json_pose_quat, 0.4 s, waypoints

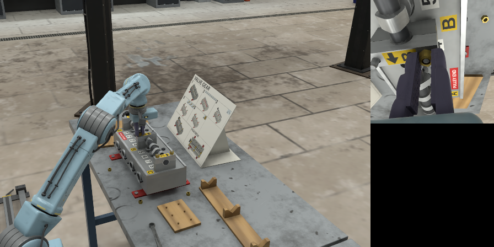R 543 378 183, -1 0 -100, -100 -7 1, 12. Base. Camera 83 -1005 922, 39 81 -43, 90 -43 1
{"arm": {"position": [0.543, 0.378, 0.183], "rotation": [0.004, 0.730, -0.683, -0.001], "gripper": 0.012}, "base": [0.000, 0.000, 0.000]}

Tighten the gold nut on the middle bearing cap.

{"arm": {"position": [0.546, 0.383, 0.183], "rotation": [0.003, 0.391, -0.921, 0.004], "gripper": 0.000}}
